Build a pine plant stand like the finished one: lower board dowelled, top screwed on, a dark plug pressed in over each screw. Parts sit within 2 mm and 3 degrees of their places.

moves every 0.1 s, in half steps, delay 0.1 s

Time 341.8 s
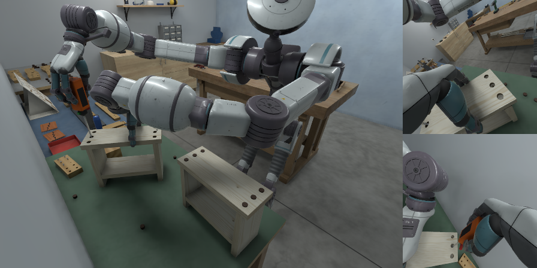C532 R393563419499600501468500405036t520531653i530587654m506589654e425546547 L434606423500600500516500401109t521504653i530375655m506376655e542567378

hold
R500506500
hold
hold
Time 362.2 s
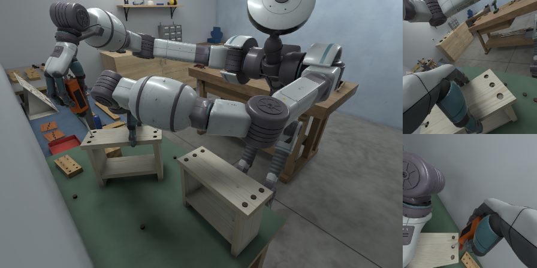C532 R393564415503600508468508406036t520531653i530587654m506589654e424544538 L434606423500600500516500401109t521504653i530375654m506375654e542567378

hold
hold
R498508501497500499500
R499508503
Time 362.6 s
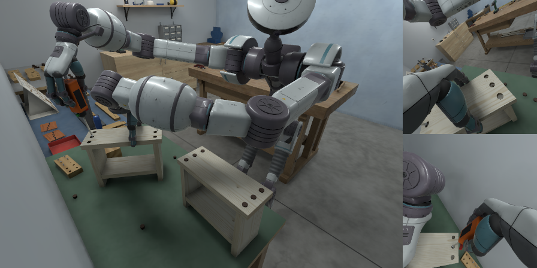C532 R393564414503600507468508406036t520531653i530587654m506589654e424544538 L434606423500600500516500401109t521504653i530375654m506375654e542567378

R500506504
R501506506498500501500
R499504507497500502500
R500502509494500501500
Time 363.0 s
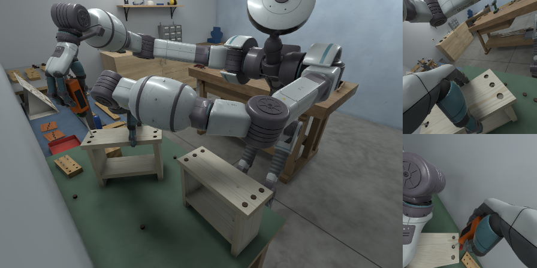C532 R393564415503600506468507405036t520531653i530587654m506589654e424545540 L434606423500600500516500401109t521504653i530375654m506375654e542567378

R502500508494500501500
R502498508
R501498506497500502500
R502498503497500502500
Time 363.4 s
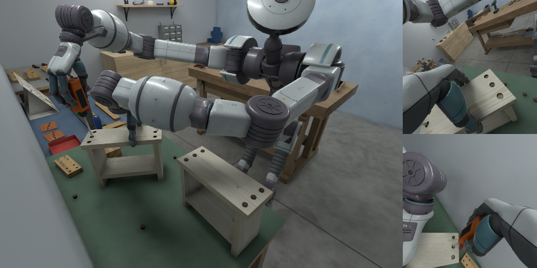C532 R393564417502600503468504405036t520531653i530587654m506588654e424546544 L434606423500600500516500401109t522504653i530375654m506375654e542567378

R503496505e503494514
R503496505497500499500
R502496503496500500500
R502496503
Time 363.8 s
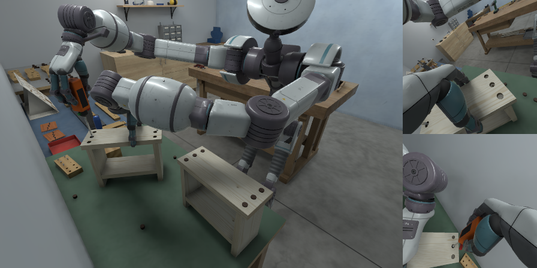C532 R393564418502600501468502405036t520531653i530587654m506588654e425545546 L434606423500600500516500401109t522504653i530375654m506375654e542567378

R501494502 Li499505502
R501492502
hold
hold
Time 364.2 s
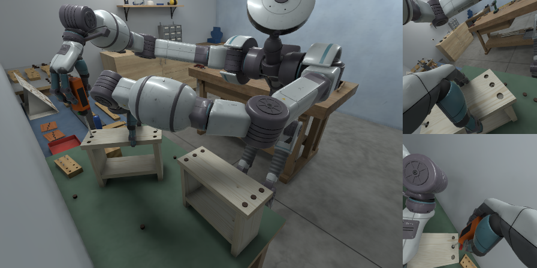C532 R394563418502600500468500405036t520531653i530587654m506588654e425545546 L434606423500600500516500401109t522503653i530374655m506375655e542567378

hold
hold
hold
R500496500
hold
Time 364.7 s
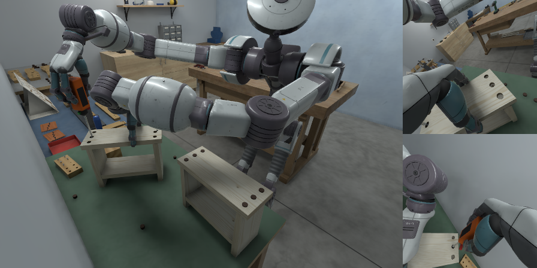C532 R394563418502600500468500405036t520531653i530587654m506588654e425545546 L434606423500600500516500401109t522504653i530374655m506375655e542567378

hold
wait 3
R501500502
R501500502499500503500
R501500502
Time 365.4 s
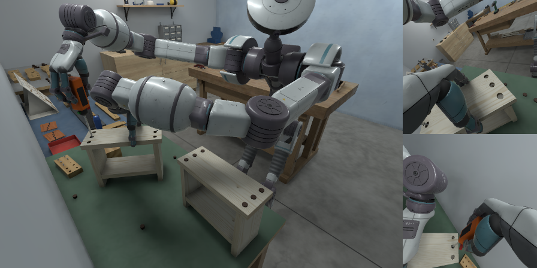C532 R394563418501600500468500405036t520531653i530587654m506588654e425545547 L434606423500600500516500401109t522504653i530374655m506375655e542567378

hold
R503500501
L499500498
hold
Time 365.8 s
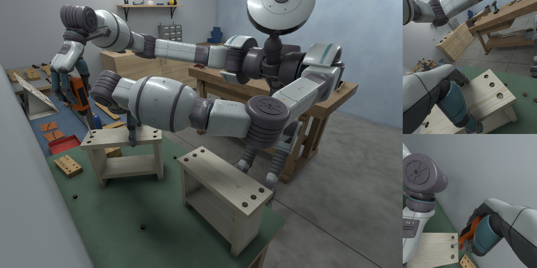C532 R394563418500600500468500405036t520531653i530587654m506588654e425546547 L434606423500600500516500401109t522504653i530374655m506375655e542567378

hold
Lt499491502i500506501
hold
hold
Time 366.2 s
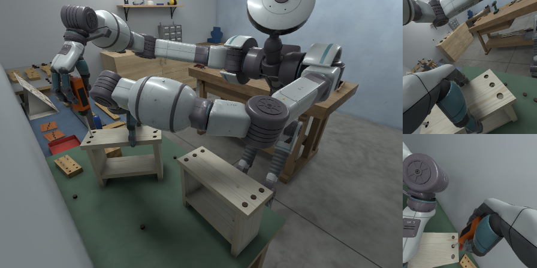C532 R394563418500600500468500405036t520531653i530587654m506588654e425546547 L434606423500600500516500401109t521504653i530375655m506375655e542567378

hold
hold
R500498500
Rt501521495m501490496
